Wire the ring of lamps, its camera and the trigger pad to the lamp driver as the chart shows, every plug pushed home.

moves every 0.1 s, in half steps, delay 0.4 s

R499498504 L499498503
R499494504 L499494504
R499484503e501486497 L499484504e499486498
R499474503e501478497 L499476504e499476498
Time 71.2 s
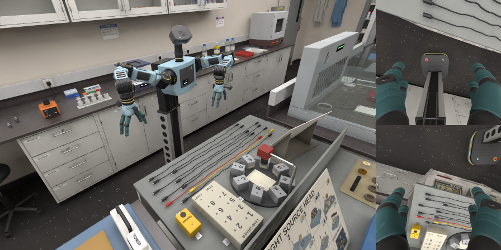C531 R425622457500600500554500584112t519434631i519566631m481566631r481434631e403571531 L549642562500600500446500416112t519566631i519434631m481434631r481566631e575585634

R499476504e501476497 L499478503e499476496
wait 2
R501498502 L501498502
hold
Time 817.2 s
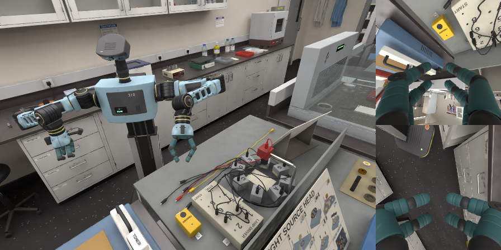C531 R361631413500600500545500410022t518481609i519519609m481519609r481481609e299600452 L487618388495576435600508500023t519520631i519480631m481480631r481519631e533582488

L379500530501526497500
L381498530499524498500
L379500530499524498500
L381500530499524498500e443470445
L381500528499524498500e437470445
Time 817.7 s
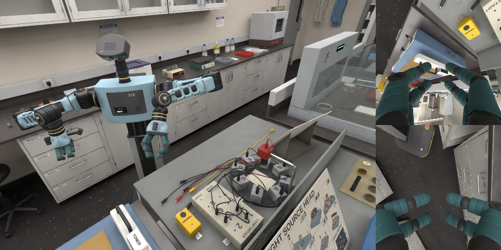C531 R361631413500600500544500410022t518481609i519519609m481519609r481481609e299600452 L459616393485576437598505482023t519520631i519480631m481480631r481520631e527576479

L385504528499524498500e436474448
L389514527500524500500e434484448
L397530526500522500500e435494450
L405546524500520500500e435504450
L415564523499518498500e437516452
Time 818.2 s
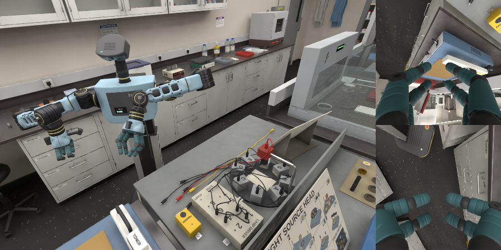C531 R361631413500600500544500410022t518481609i519519609m481519609r481481609e299600452 L432617399476577441593502464023t519520631i519480631m481480631r481520631e516568466

L422580520499518498500e435526452
L426590519500516500500e435536452
L432586519500516500500
L455560515
L480528509
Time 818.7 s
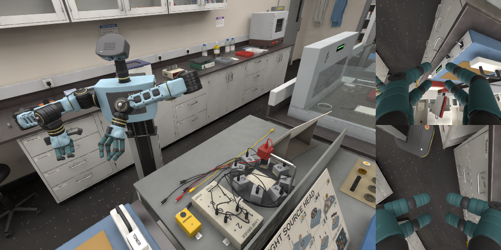C531 R360631413500600500544500410022t518481609i519519609m481519609r481481609e299600452 L409627404468577445587500450023t519520631i519480631m481480631r481520631e500566454

hold
hold
hold
hold
hold
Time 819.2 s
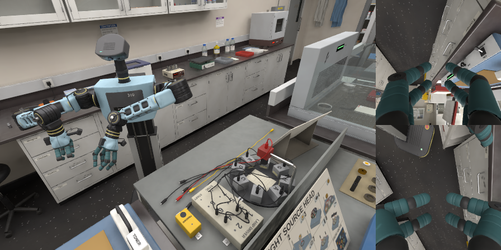C531 R360631412500600500544500410022t518481609i519519609m481519609r481481609e299600452 L397640407464578448582500443023t519520631i519480631m481480631r481520631e489573446

R501498502 L503500501
hold
hold
hold
B500502504
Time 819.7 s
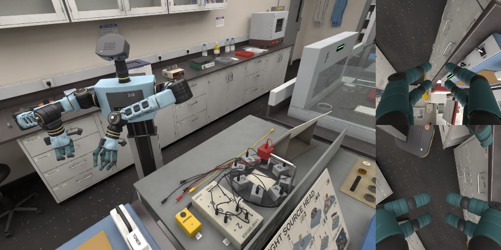C531 R360631412500600500544500410022t518481609i519519609m481519609r481481609e299600452 L397641406464578448582500443023t519520631i519480631m481480631r481520631e489573446

B498509515
B495519530
B493528545
B491535557
B489540565
B488543568
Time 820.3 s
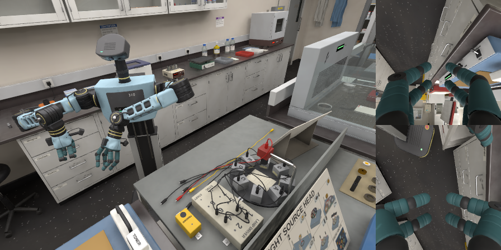C531 R365632411501600500547500412022t518481609i519519609m481519609r481481609e302600450 L402641407466578447584500446023t519520631i519480631m481480631r481520631e492573448

B488542568
B489539564
B490534556
B493527544
B496518529
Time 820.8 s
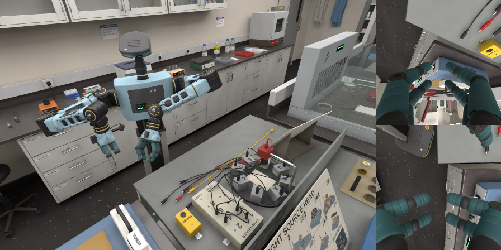C531 R418631415500600500568500427022t518481609i519519609m481519609r481481609e347600435 L455641420480578440595500469023t519520631i519480631m481480631r481520631e531573484

B498508514
hold
hold
hold
hold
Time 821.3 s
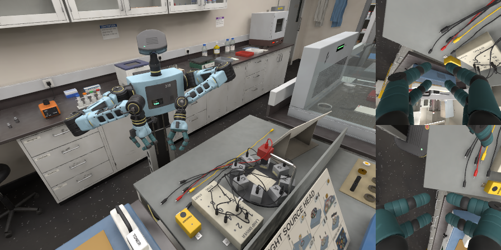C531 R446631423499600500578500438022t518481609i519519609m481519609r481481609e372600432 L482640433489577438599501483023t519520631i519480631m481480631r481520631e547573507

hold
hold
hold
hold
R511502465e518490492 L529500473
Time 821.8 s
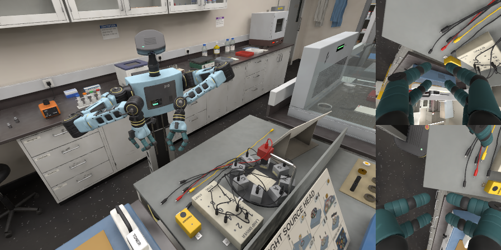C531 R444631422500600500578500437022t518481609i519519609m481519609r481481609e372600432 L480641432489578438599500483023t519520631i519480631m481480631r481520631e546573507

R525510430e529486486 L557500451
R533536417e537502485 L557500455
R529564425e532520489
R521586438e525530494
R516598446e523528494 L497498505499500498500
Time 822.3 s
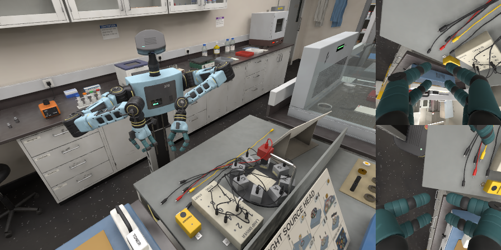C531 R445631418500600501578500437022t518481609i519519609m481519609r481481609e373600431 L483641429489578438599500483023t519520631i519480631m481480631r481520631e547573507

R515604451e526532495
R517604450
R519604449497498499500
R520604447 L503500501
R521602442
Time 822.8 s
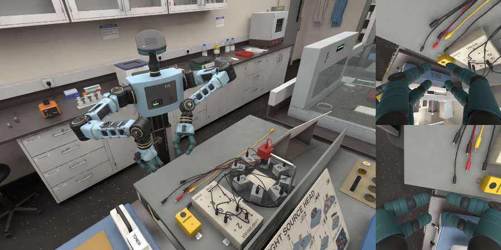C531 R451648402499600501578501437022t518481609i519519609m481519609r481481609e380603429 L489641425489578438599500483023t519520631i519480631m481480631r481520631e549574508

R521592442
R514560459
hold
R501506497
hold
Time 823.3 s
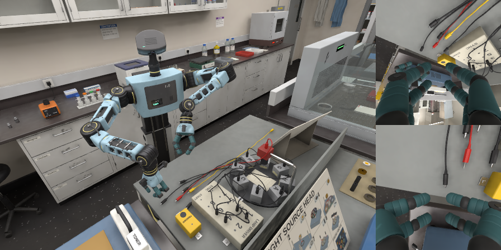C531 R456672389500600502578502438022t518481609i519519609m481519609r481481609e389611428 L489641425489578438599500483023t519520631i519480631m481480631r481520631e548574508

hold
R506518511
R510538518497500499500
R511548521
R510542518
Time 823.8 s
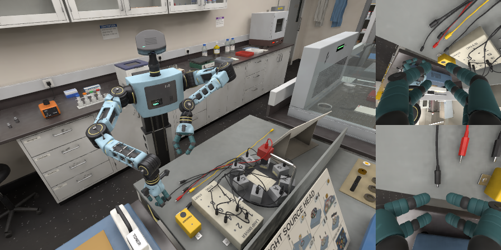C531 R457678385500600501578500438022t518481609i519519609m481519609r481481609e394614428 L488641425489578438599500483023t519520631i519480631m481480631r481520631e548574508

R506536513
R503528508
R500524506
R501520504
R501516502498500501500
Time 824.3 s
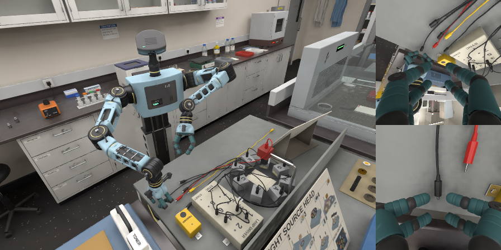C531 R459687388500600500578499438022t518481609i519519609m481519609r481481609e395618429 L489641425489578438599500483023t519520631i519480631m481480631r481520631e548574508

R501512502
R499508503
hold
hold
hold
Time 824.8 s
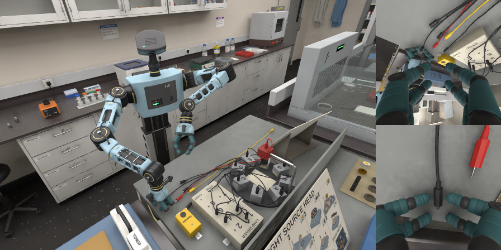C531 R459691389500600499578499438022t518481609i519519609m481519609r481481609e396619430 L489641425489578438599500483023t519520631i519480631m481480631r481520631e548574508

Rt500504501i500496501m500495501r500504501
hold
Rt500504500i500495500m500495500r500504500
Rt500505500i500495500m500495500r500505500
R499504503i500495500m500495500r500505500
Rt500499501i500501501
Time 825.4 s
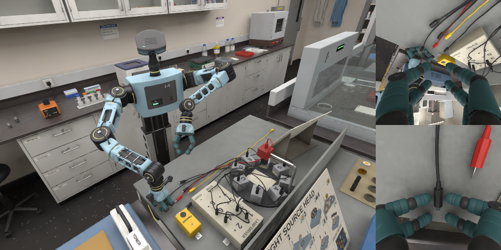C531 R459691389500600499578499438015t518484609i519516609m481516609r481484609e396620430 L489641425489578438599500483023t519520631i519480631m481480631r481520631e548574508

Rm500495500r500505500
Rm500495500r500505500
Rm500495500
Ri500500501m500501500r500501500
Rt500503499i500495498m500497497r500503497
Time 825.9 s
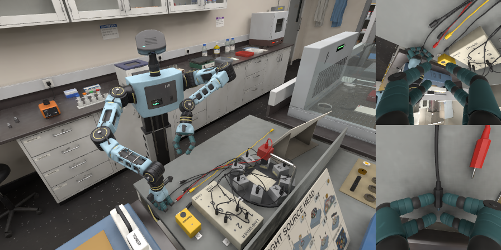C531 R459692389501600499578499438010t518487609i519513609m481510609r481489609e396620430 L489641425489578438599500483023t519520631i519480631m481480631r481520631e548574508

Rt500506496i500491494m500492493r500508493
Rt500508495i500488492m500489491r500510491
hold
Rr500509493
hold
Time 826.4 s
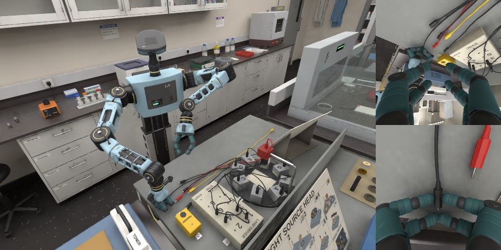C531 R459692389500600499578499438009t518487608i519513608m481506608r481493608e396620430 L489641425489578438599500483023t519520631i519480631m481480631r481520631e548574508

hold
R499490503 L517500520
R499480503 L531500534
R499472504501502497500 L530498532
R503468508503504495500
R504466507504506488500
R504466507508510480500
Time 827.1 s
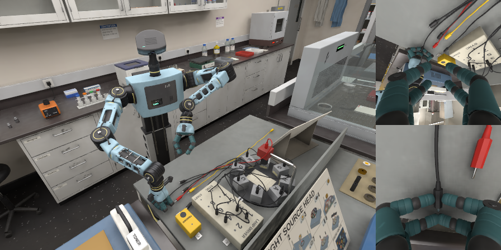C531 R459692389500600499578499438007t518488607i519512607m481505607r481494607e396620430 L489641426489578438598500483023t519520631i519480631m481480631r481520631e549574509

R508466510509514471500
R509466514512518466500 L499500503
R511466515514518466500
R513466514513518464500
R516470516513520464500
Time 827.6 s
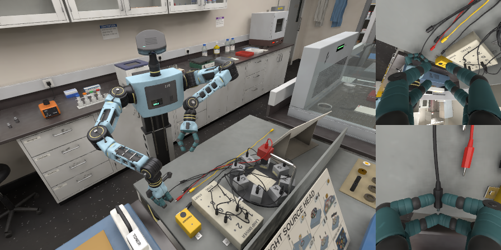C531 R460684390509600502575495434007t518488607i519512608m481505607r481494607e390618430 L493641429489578438599500483023t519520631i519480631m481480631r481520631e553574513

R517472518513520464500
R518474517513520464500
R518474517513518464500
R518476517513518464500
R519476519513518464500
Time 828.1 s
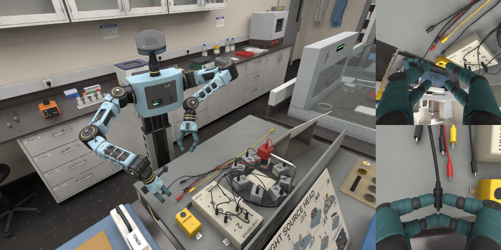C531 R463678392534594508563484424007t518488607i519512608m481505607r481494607e382619432 L493641429489578438599500483023t519520631i519480631m481480631r481520631e553574513

R519474519515520463500
R519474519515520463500e470506518
R519474519513520464500
R522478522512518462500
R527480523512518462500
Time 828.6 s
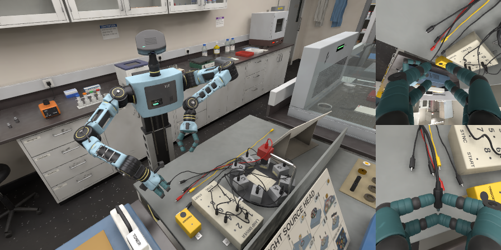C531 R468672396559580510545478414007t518488607i519512608m481505607r481494607e374621436 L493641429489578438599500483023t519520631i519480631m481480631r481520631e553574513

R530484526513518464500
R535486528513520464500
R538490531513520464500
R541492533513520464500
R541492533511518463500
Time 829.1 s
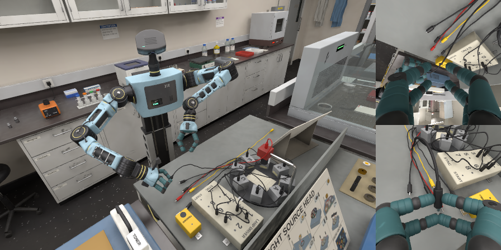C531 R473666400581559507525478406007t518488607i519512608m481505607r481494607e367623440 L493641429489578438599500483023t519520631i519480631m481480631r481520631e553574513

R541492533512520462500
R541492533513520464500
R541492533513520464500
R543492534511518465500
R543492534511518469500
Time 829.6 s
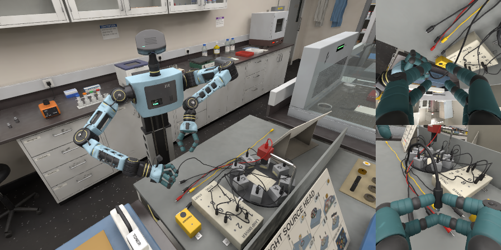C531 R482663406594534499504484401007t518488607i519512608m481505607r481494607e366631446 L493641429489578438599500483023t519520631i519480631m481480631r481520631e553574513

R541494533510516473500
R527496525507510483500
R513498513
R504498505499502496500
hold
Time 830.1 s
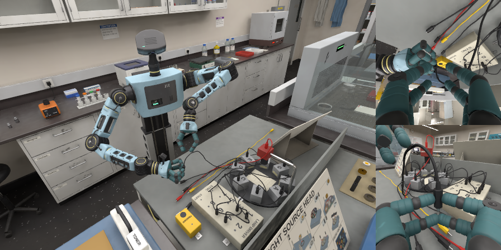C531 R492661413599508487487496401007t518488607i519512608m481505607r481494607e371646458 L493641429489578438599500483023t519520631i519480631m481480631r481520631e553574513

hold
R501498502500500500500
hold
hold
hold
